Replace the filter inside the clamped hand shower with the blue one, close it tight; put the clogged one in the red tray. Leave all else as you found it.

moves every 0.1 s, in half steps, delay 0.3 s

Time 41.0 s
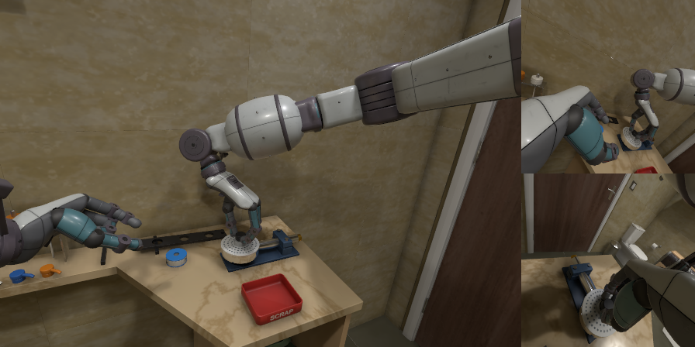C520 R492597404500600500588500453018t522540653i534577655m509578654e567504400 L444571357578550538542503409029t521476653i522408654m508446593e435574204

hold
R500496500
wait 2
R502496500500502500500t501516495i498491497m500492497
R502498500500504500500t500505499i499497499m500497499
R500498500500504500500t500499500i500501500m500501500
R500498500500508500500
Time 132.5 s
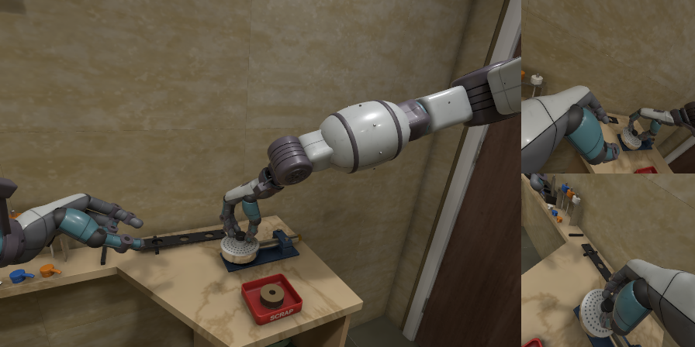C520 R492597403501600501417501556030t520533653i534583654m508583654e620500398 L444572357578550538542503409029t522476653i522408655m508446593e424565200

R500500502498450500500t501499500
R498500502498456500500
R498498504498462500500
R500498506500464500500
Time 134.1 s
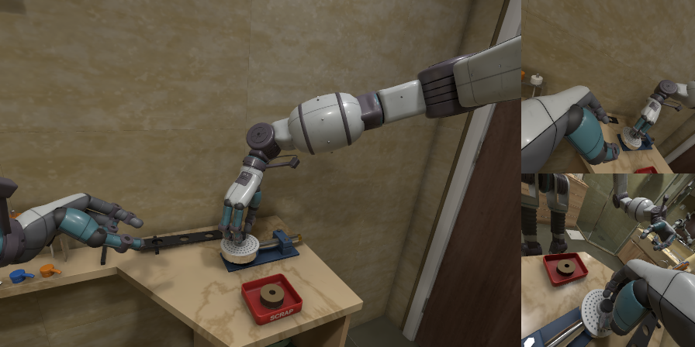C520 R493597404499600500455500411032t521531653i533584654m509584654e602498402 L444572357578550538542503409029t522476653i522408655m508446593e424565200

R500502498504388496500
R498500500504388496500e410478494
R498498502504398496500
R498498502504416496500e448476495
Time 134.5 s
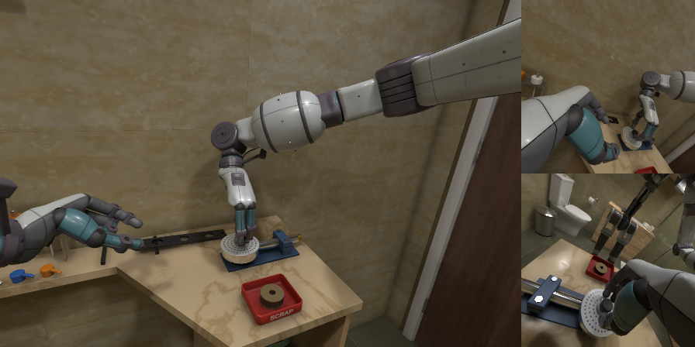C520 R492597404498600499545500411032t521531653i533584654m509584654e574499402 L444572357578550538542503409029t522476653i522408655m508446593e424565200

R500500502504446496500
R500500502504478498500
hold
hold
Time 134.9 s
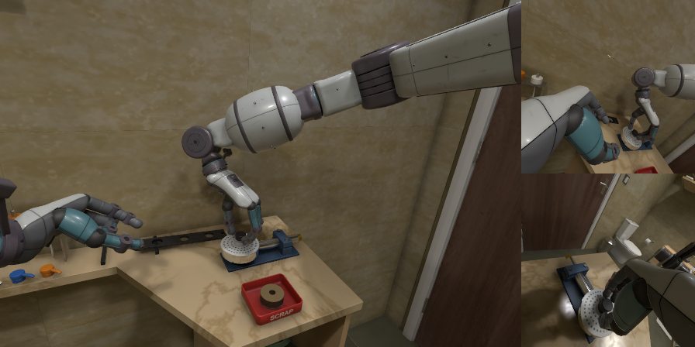C520 R491596404499600499588500452032t521531653i533584654m509584654e564494401 L444571357578550538542504409029t522476653i522408655m508446593e424565200

hold
hold
Rt500502500i500499500m500498500
R500500500500502500500t500506500i500496500m500495500
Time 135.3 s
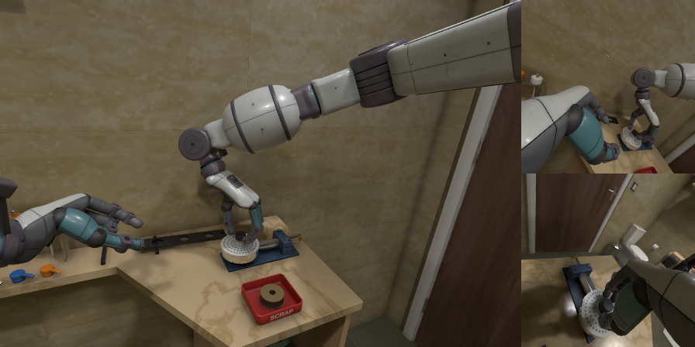C520 R492597404500600500589500454032t521531653i533584654m509584654e563494401 L444571358578550538542503409029t522476653i522408655m508446593e424565200

R500500500500504500500t500509500i500492500m500491500
R500500500500506500500t500504500i500491500m500495500
R500500500500506500500t500503500i500501500m500501500
R500500502500508500500t500504499i500499499m499498499
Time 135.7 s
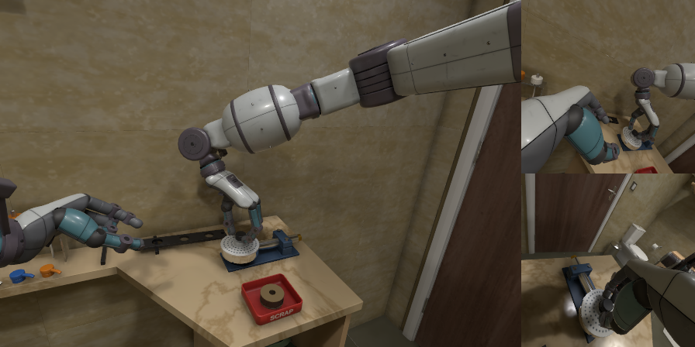C520 R492597404500600500588500453026t522535653i533582654m509581654e563494401 L444571357578550538542503409029t522476653i522408655m508446593e424565200

R500502502500526500500t501513496i499495498m499493497
R500502502500548500500t502520493i499489497m499488496e520510503
R502500502500576500500t503521493i498489497m500489496
R502500502500598502500i498489497m500489496e564518507
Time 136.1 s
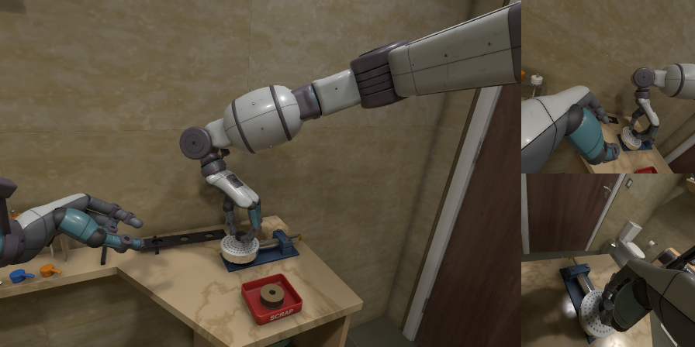C520 R492597404500600500582500443020t521539653i534580654m509579654e565495401 L444571357578550538542503409029t522476653i522408655m508446593e424565200

R504500502500608502500i498489497
R504500502500612502500e598510505
R504500502498612502500
R504500500498610504500e616498498
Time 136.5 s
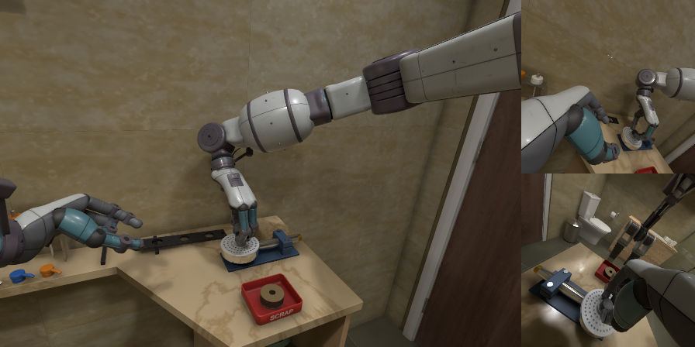C520 R492597404501600501530501405018t521540652i534579654m509577654e576499402 L444571358578550538542503409029t522476653i522408655m508446593e424565200

R504500500500610504500
R504500500500608504500e614484490
R502500498500596504500
R502498498500580504500
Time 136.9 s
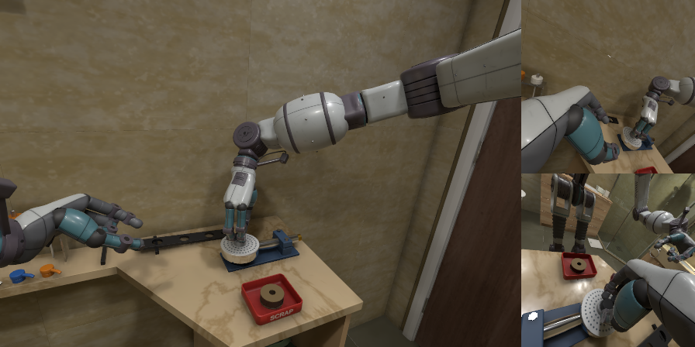C520 R492597405501600500459501409018t521540652i534579654m509577654e593499402 L444571358578550538542503409029t522476653i522408655m508446593e424565200

R502500498500572504500e548464496
R500500498500560502500
R500498498500546502500e508450504
R500500498502538502500
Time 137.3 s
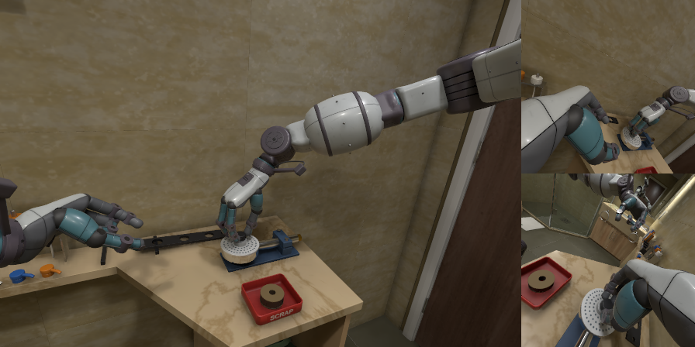C520 R493597404501600500408501460018t521540652i534579654m509577654e614492401 L444571357578550538542503409029t522476653i522408655m508446593e424565200

R500500498502536502500e504470502
R500500498500538502500e514498497
R500500498500540500500
R498500496500542500500
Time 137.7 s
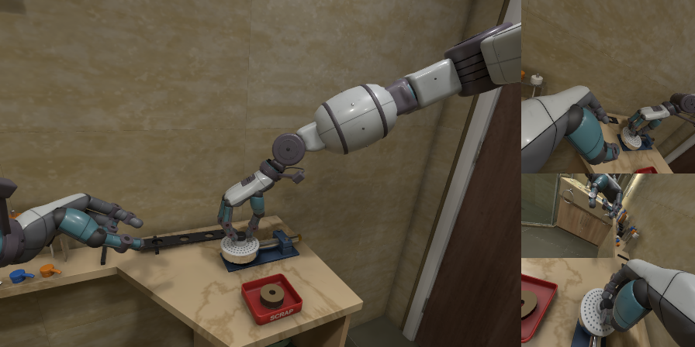C520 R493597404501600500400501491018t521539652i534578654m509577654e615483401 L444571357578550538542503409029t522476653i522408655m508446593e424565200

R498500496500544500500
R498500498502546500500
R498500498502546500500t505521493
R500500498502554500500
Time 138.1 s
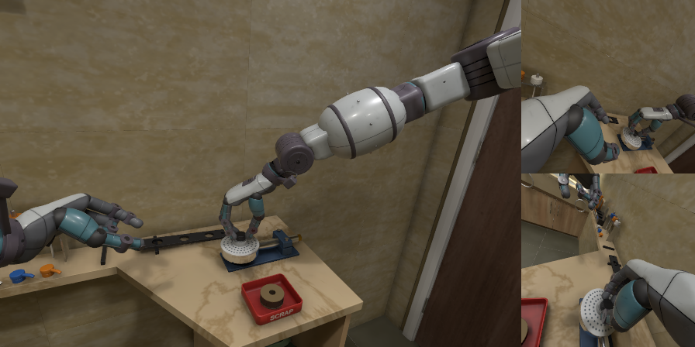C520 R493597404501600499402501522018t520539652i534578654m509577654e620489400 L444571358578550538542503409029t522476653i522408655m508446593e424565200

R498500498502570500500e496552490
R498500498502584502500
R496500498502596500500e448556501
R496500498502606498500 L500502500
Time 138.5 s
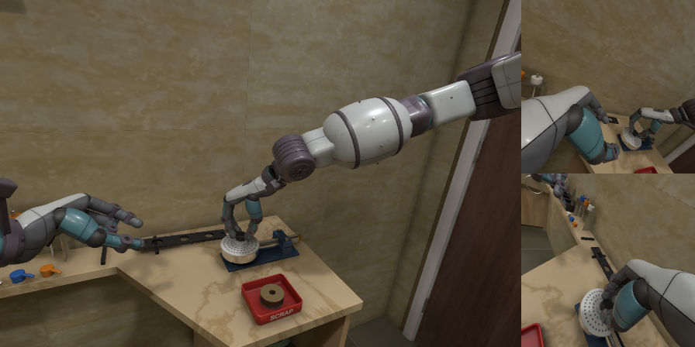C520 R493597404501600499420501560018t521539652i534578654m509577654e622500397 L444571358578550538542503409029t522476653i522408655m508446593e424565200

R494500498502610498500e402558505
R494500500502610498500
R496500500502598496500e402552495
R496500500502578496500
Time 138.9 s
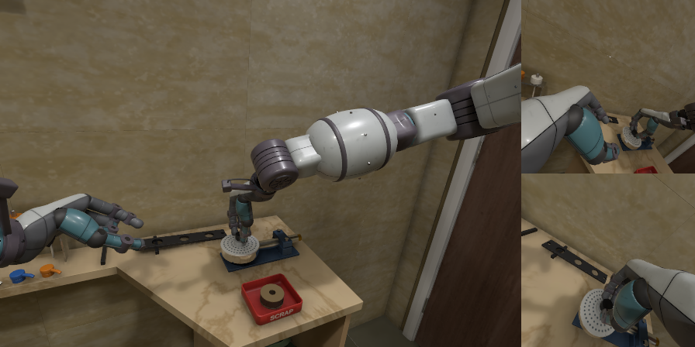C520 R493597403499600498473501596018t521539652i534578654m509577654e613509397 L444571357578550538542503409029t522476653i522408655m508446593e424565200

R496500500502546496500
R498500500502518496500
hold
hold
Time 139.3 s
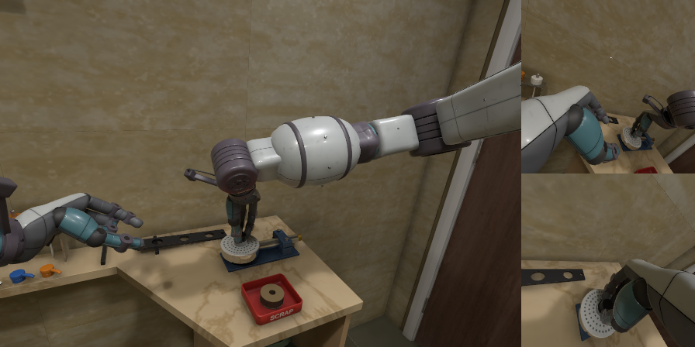C520 R492597403499600500538501592018t521539652i534578654m509577654e594521396 L444571358578550538542503409029t522476653i522408655m508446593e424565200

R498500502500498498500t504517495i498491497m500493497
R498500502500496498500t502507498i499497499m500497499
R498500502500496500500t500499500i500501500m500501500
R498500502498492500500
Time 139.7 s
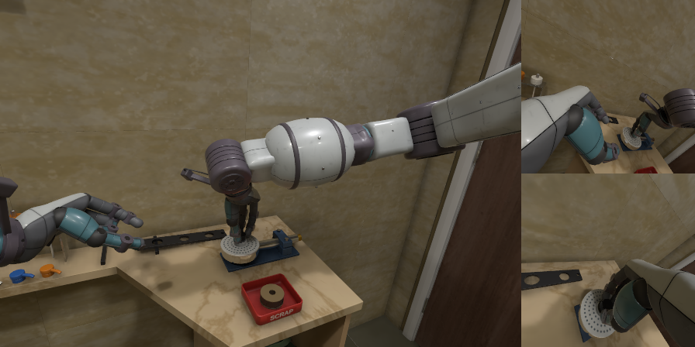C520 R492597403500600500540500592018t521539652i534578654m509577654e593521396 L444571358578550538542503409029t522476653i522408655m508446593e424565200

R498500500498478498500i500501500
R500500500500458498500t501500500i500501500m500501500e532472508
R502500500500428500500t500498500i500503500m500502500
R502500502500402500500t500496500i500504500m500504500e592446506
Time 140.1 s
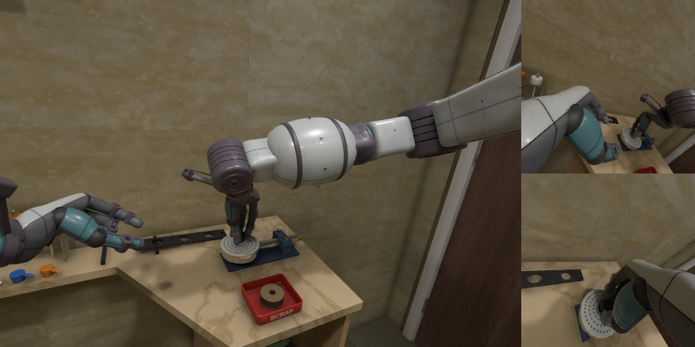C520 R492597404500600500531500595022t520537653i534579654m509579654e595520396 L444571358578550538542503409029t522476653i522408655m508446593e424565200

R504500500498390500500t500496500i500503500m500504499
R506498500498388502500e596440497
R506500500498396502500m500501500
R502498502498406502500
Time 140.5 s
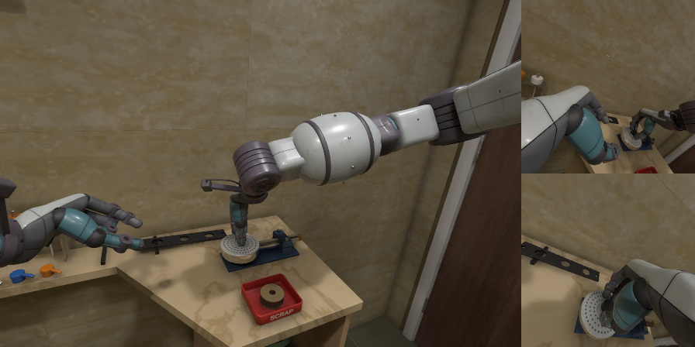C520 R492597403501600501477500597028t521534653i534583654m509582654e605513398 L444571358578550538542503409029t522476653i522408655m508446593e424565200

R500498504496418502500i500501500e530446503
R502498504496434502500
R500498504498444502500m500501500
R502502502498448500500e481444513
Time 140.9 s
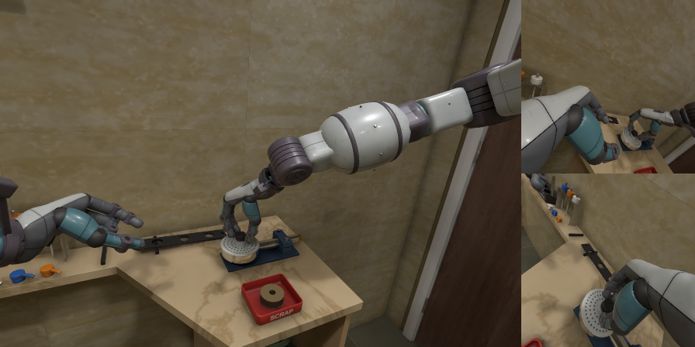C520 R492597403501600501413501550031t521532653i534584654m509584654e622498398 L444571358578550538542503409029t522476653i522408655m508446593e424565200

R500500502498452500500
R498498504498458500500
R500500504498462500500
R500500506498464500500e482492505
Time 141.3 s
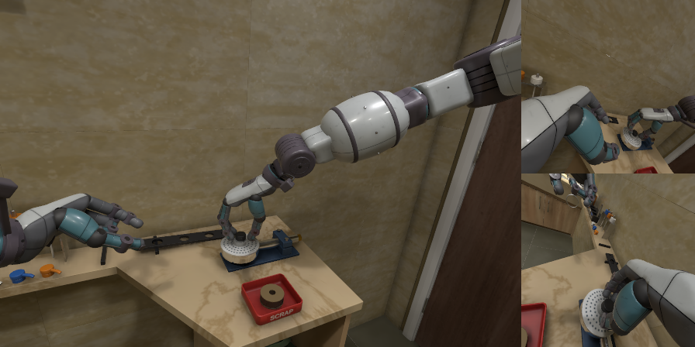C520 R493597403500600501401500513032t521532653i534584654m509585654e618487400 L444571358578550538542504409029t522476653i522408655m508446593e424565200

R498500502498464498500e500528498
R500502500498464498500
R502500502500460500500
R500498502500450500500
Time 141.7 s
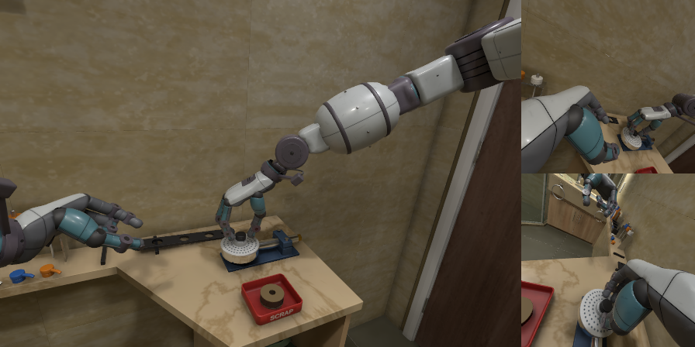C520 R492597404500600500401500485032t521532653i534584654m509585654e615485401 L444571358578550538542503409029t522476653i522408655m508446593e424565200

R498500500500440500500
R498500500498434500500
R498502502500420498500e436528507
R498502502500402498500
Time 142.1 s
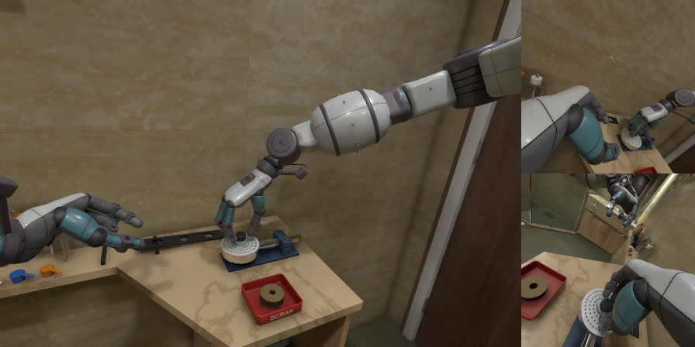C520 R493597404500600500413500451032t521532653i534584654m509585654e613494401 L444571358578550538542503409029t522476653i522408655m508446593e424565200

R494500502500392498500e386514510
R496502500500388498500
R496500500502388496500e378496504
R498502500504388496500
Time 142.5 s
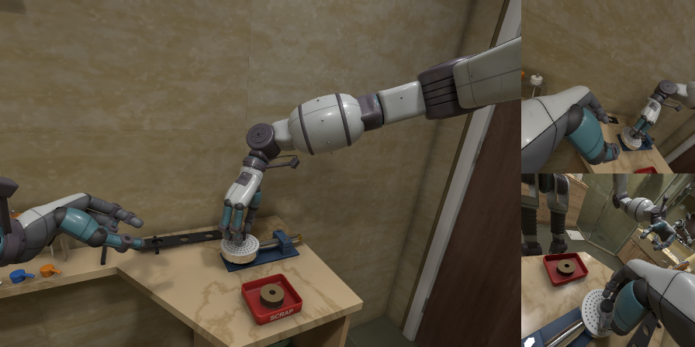C520 R492597404499600500464499407032t521532653i534584654m509585654e596500402 L444571358578550538542503409029t522476653i522408655m508446593e424565200

R496498500504388496500e394482495
R498498500504388496500
R498498502504398496500e428474494
R500504500504416496500
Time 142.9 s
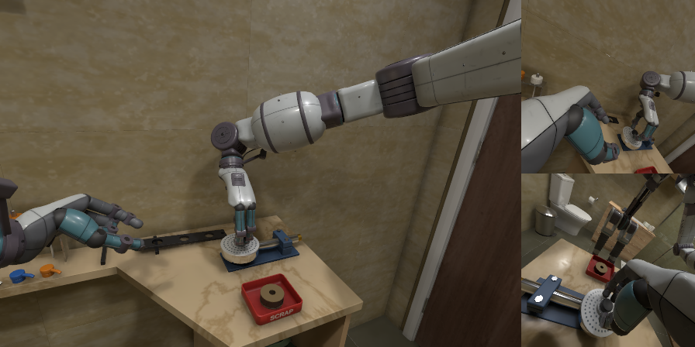C520 R492597404498600499535500406032t521532653i534584654m509585654e579500402 L444571358578550538542503409029t522476653i522408655m508446593e424565200

R498500502504446496500
R500498502504478498500
hold
hold
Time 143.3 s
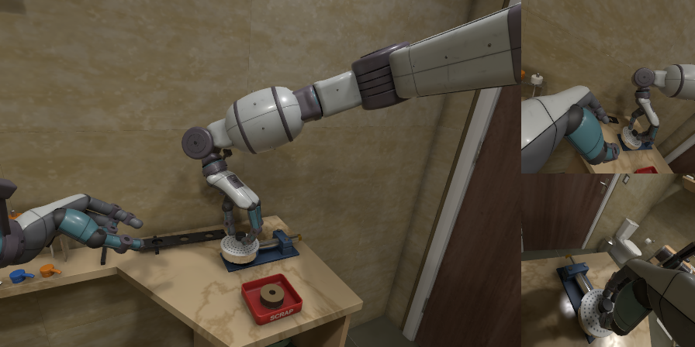C520 R491597404499600499586500449032t521532653i534584654m509585654e565495401 L444571357578550538542503409029t522476653i522408655m508446593e424565200

hold
R500500502500504500500t501503500i500496500m500496500
Rt501506500i500493500m500493500
R500502500500504500500t501509500m500490500
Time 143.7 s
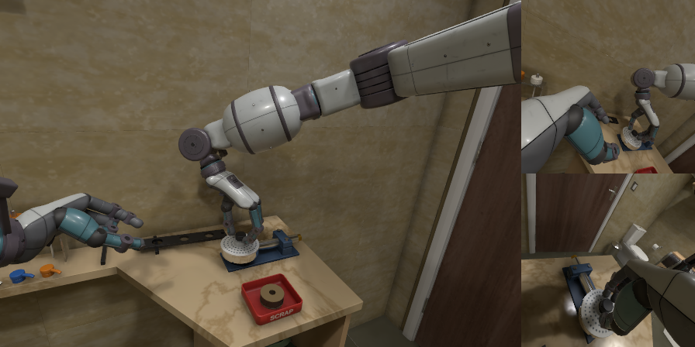C520 R492597404500600500589500454032t521532653i534584654m509585654e564495401 L444571358578550538542503409029t522476653i522408655m508446593e424565200

R500500500500504500500t500504499i500498499m500499499
R498500500500508500500t501510497i499496498m500497498
R498500500500526500500t502518494i498492497m499493496e506502500
R500500500500550500500t502519494i498491497m499491496
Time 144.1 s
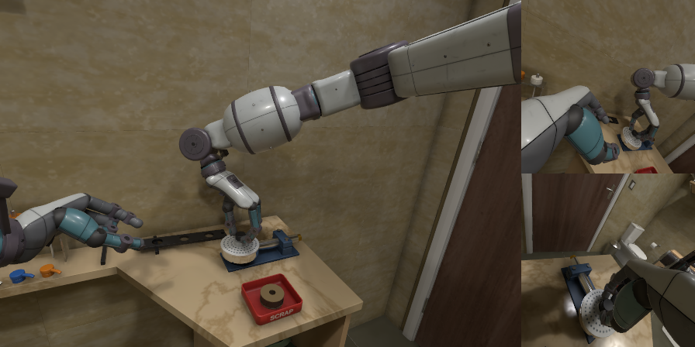C520 R492597404500600500587500451021t522538653i534579655m509579655e564495401 L444571358578550538542503409029t522476653i522408655m508446593e424565200

R502500502500578500500t502519494i498489497m499491496e540516504
R504500500500598500500m500491497
R502498500500608502500e582516508
R502500500500610502500
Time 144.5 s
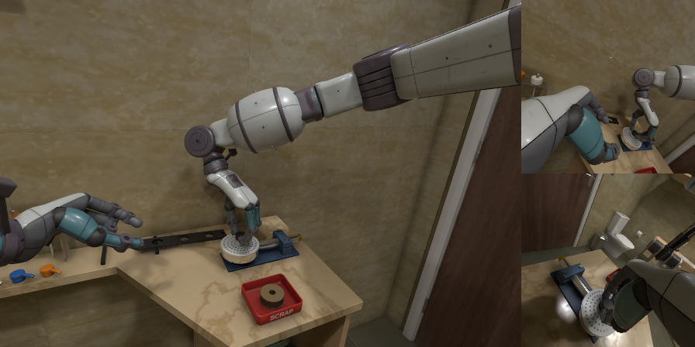C520 R492597404500600500564500423018t522540652i533579654m508578653e568497401 L444571358578550538542503409029t522476653i522408655m508446593e424565200

R502500500500610502500e608504503
R504500500500610504500
R502500500500610504500e620492494
R502498500500608504500
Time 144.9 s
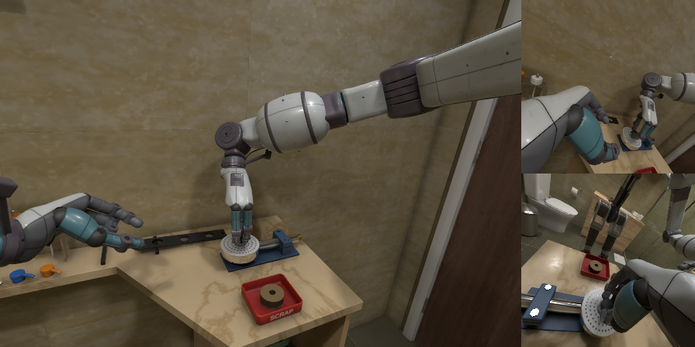C520 R492597404502600501489501401018t522540652i533579654m509578653e587500402 L444571358578550538542503409029t522476653i522408655m508446593e424565200

R502498500500594504500e592476490
R502500500500580506500
R500500500502570504500e550462496
R500498498502558502500
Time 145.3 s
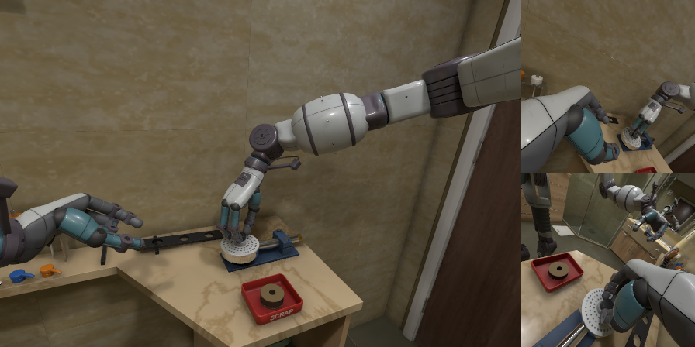C520 R493597404502600500427502431018t522540652i533579654m509578653e605498402 L444571358578550538542503409029t522476653i522408655m508446593e424565200

R498498498500546502500e508450504
R498500500500540502500
R500500498500538502500e502470502
R500500498500538502500t500519494m500493497e514496497
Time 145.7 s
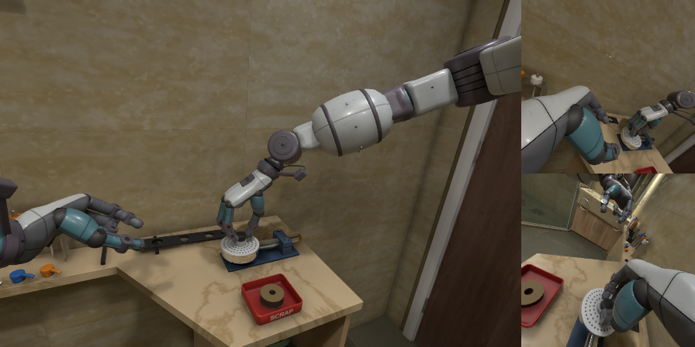C520 R493597404501600500403501477018t522540652i533579654m509577653e615488401 L444571358578550538542503409029t522476653i522408655m508446593e424565200

R498500498500538500500
R498500498502540500500
R498500498502544500500
R498500498502546500500
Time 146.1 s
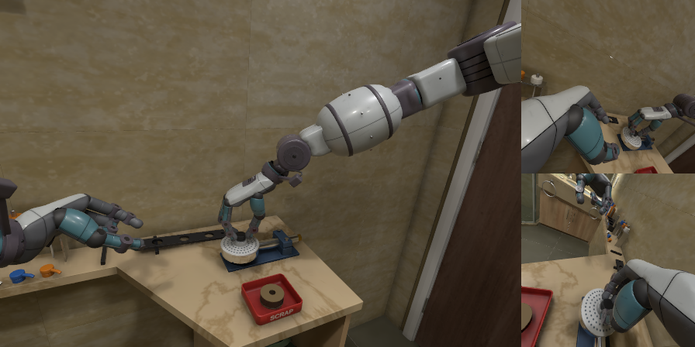C520 R493597404500600499400500502018t521539652i533578654m509578653e616484401 L444571358578550538542503409029t522476653i522408655m508446593e424565200

R498500500502546500500
R498500500502554500500
R498500500502572500500e494552492
R498500500502586500500
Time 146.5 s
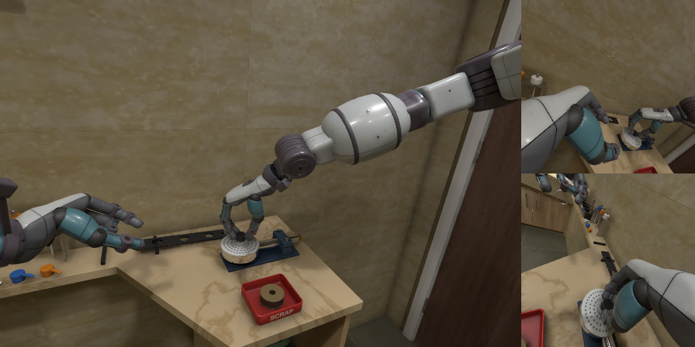C520 R493597403500600499406501534018t520539652i533578654m509578654e621492399 L444571358578550538542503409029t522476653i522408655m508446593e424565200

R498500500502596500500e448556501
R496500500502606498500
R496500500502610498500t504520494e402558503
R496500500504610496500
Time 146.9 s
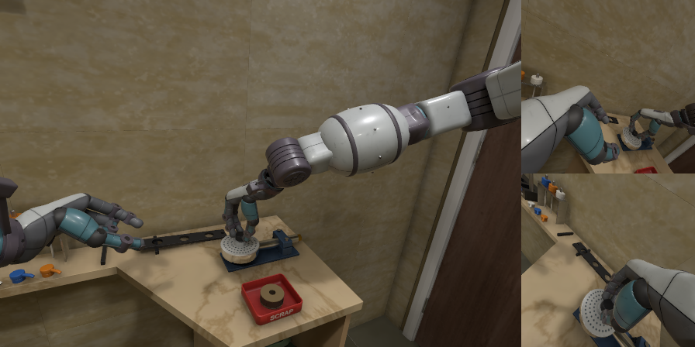C520 R492597403499600498445501584018t520539652i533578654m509578654e617506397 L444571358578550538542503409029t522476653i522408655m508446593e424565200

R498500500502596496500e404552495
R498500500502578496500
R498500500502548496500
hold
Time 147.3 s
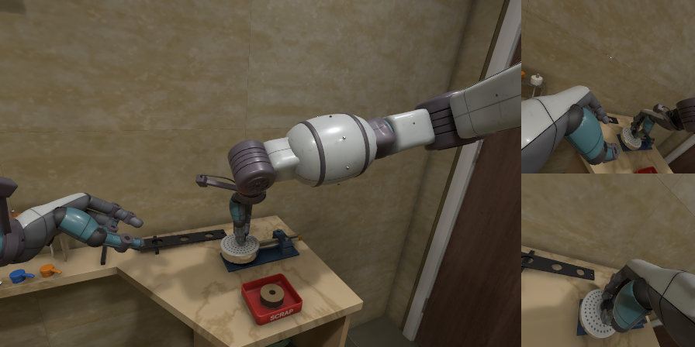C520 R492597403498600499519501598018t520539652i533578654m509578654e599518397 L444571358578550538542503409029t522476653i522408655m508446593e424565200

hold
hold
Rt503516495i499493498m500493498
R500500502500496498500t501506498i500497499m500497499
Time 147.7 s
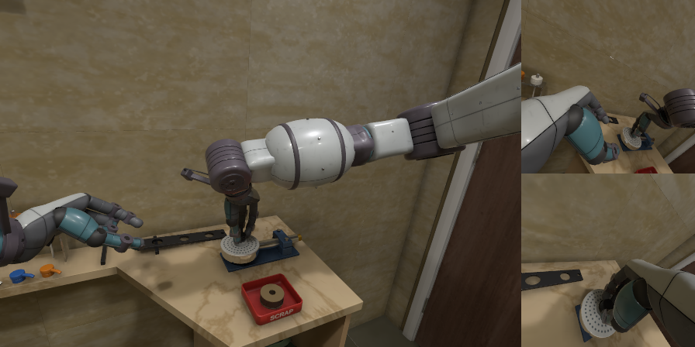C520 R492597403499600500540500592018t520539652i533578654m509578654e593522396 L444571358578550538542503409029t522476653i522408655m508446593e424565200

Rt500499500i500501500m500500499
R500500502500492498500m500501500
R500500500500476498500
R502500500500458498500t500499500i500501500m500501500e536472506
R502500500498428500500t500498500i500503500m500503500
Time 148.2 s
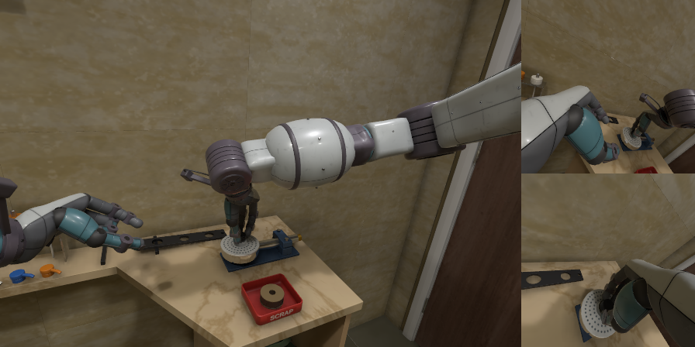C520 R492597403499600500538500592020t520538652i534578654m509579654e593521396 L444571358578550538542503409029t522476653i522408655m508446593e424565200

R504500500498402500500t500497500i500503500m500504500e592446508
R506502500498390500500i500502500
R506500500498390502500m500500499e596442497
R504496502498398502500t501498500i500501500m500499500
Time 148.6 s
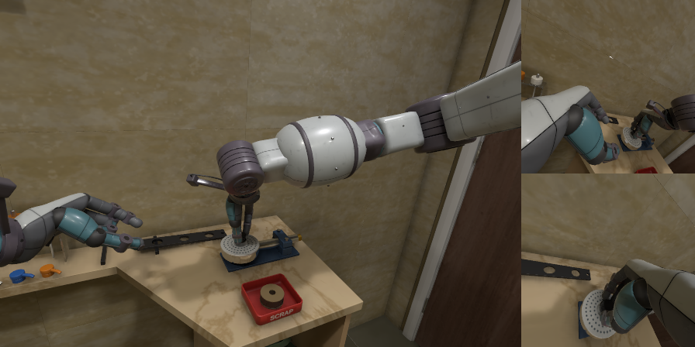C520 R491597404500600500507500600024t520536653i533580654m509581654e600516397 L444571358578550538542504409029t522476653i522408655m508446593e424565200

R504498502498406502500m500500501e556442497
R502502502498416502500i500502501
R500498504498432502500t501499501
R500500502496444502500
